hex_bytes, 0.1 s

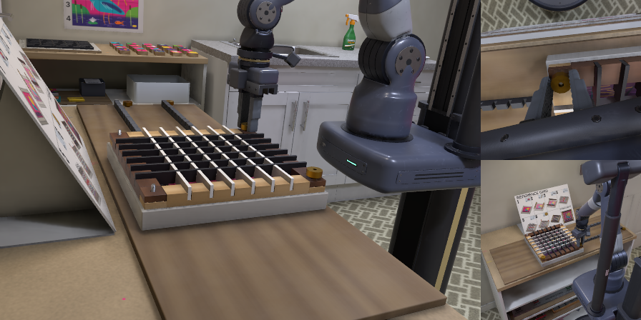R 38 251 928, 0 100 0, 57 0 -82, 24. Base. Camera 329, 3 34 94, 100 -9 0

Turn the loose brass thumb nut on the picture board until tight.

800800800800800800AB2800800800
